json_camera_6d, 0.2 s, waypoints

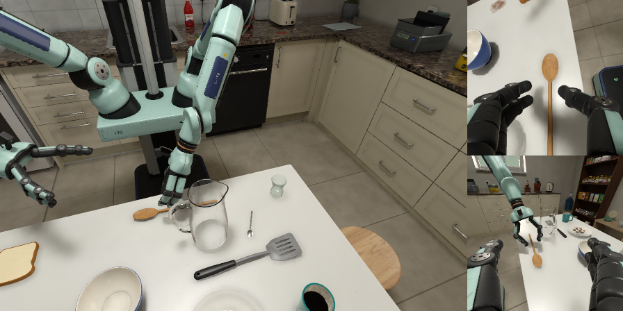R -461 47 678, 95 28 15, -9 68 -73, 152, tips 0 -92 177, 15 90 178, -15 90 178. L -227 134 819, -42 86 28, -32 -43 85, 47, tips 0 36 177, 15 -34 178, -15 -34 178. Camera 720, 2 -75 -66
{"right": {"position": [-0.461, 0.047, 0.678], "rotation": [0.305, -0.682, -0.665, -0.087, 0.675, -0.733], "gripper": 0.152, "thumb": [0.000, -0.092, 0.177], "index": [0.015, 0.090, 0.178], "middle": [-0.015, 0.090, 0.178]}, "left": {"position": [-0.227, 0.134, 0.819], "rotation": [-0.852, -0.267, -0.451, -0.315, -0.426, 0.848], "gripper": 0.047, "thumb": [0.000, 0.036, 0.177], "index": [0.015, -0.034, 0.178], "middle": [-0.015, -0.034, 0.178]}}

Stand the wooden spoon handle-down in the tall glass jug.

{"right": {"position": [-0.461, 0.047, 0.678], "rotation": [0.305, -0.682, -0.665, -0.087, 0.675, -0.733], "gripper": 0.152, "thumb": [0.000, -0.092, 0.177], "index": [0.015, 0.090, 0.178], "middle": [-0.015, 0.090, 0.178]}, "left": {"position": [-0.237, 0.141, 0.819], "rotation": [-0.884, -0.192, -0.426, -0.300, -0.466, 0.833], "gripper": 0.048, "thumb": [0.000, 0.036, 0.177], "index": [0.015, -0.034, 0.178], "middle": [-0.015, -0.034, 0.178]}}
